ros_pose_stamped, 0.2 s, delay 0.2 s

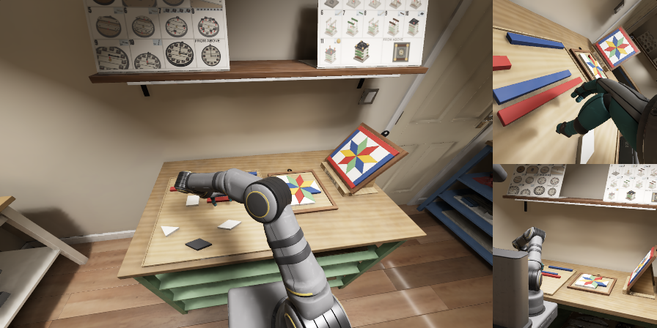R 482 195 61, 2 -5 -100, 30 -95 5, 55, tips 13 6 105, 20 73 106, 5 73 105. Base. Camera 24 149 645, 76 -10 -64, -12 -99 0
pose: {position: {x: 0.4820, y: 0.1954, z: 0.0611}, orientation: {x: 0.988, y: 0.153, z: 0.006, w: 0.026}}
gripper: {position: 0.0546}
thumb: {thumb_x: 0.0128, thumb_y: 0.0058, thumb_z: 0.1047}
index: {index_x: 0.0202, index_y: 0.0730, index_z: 0.1056}
middle: {middle_x: 0.0054, middle_y: 0.0731, middle_z: 0.1053}
base: {forward: 0.0000, left: 0.0000, turn_left: 0.000}

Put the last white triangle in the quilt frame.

pose: {position: {x: 0.4098, y: 0.3544, z: 0.0604}, orientation: {x: 0.973, y: 0.231, z: -0.001, w: 0.007}}
gripper: {position: 0.0552}
thumb: {thumb_x: 0.0129, thumb_y: 0.0052, thumb_z: 0.1047}
index: {index_x: 0.0202, index_y: 0.0722, index_z: 0.1055}
middle: {middle_x: 0.0052, middle_y: 0.0737, middle_z: 0.1054}
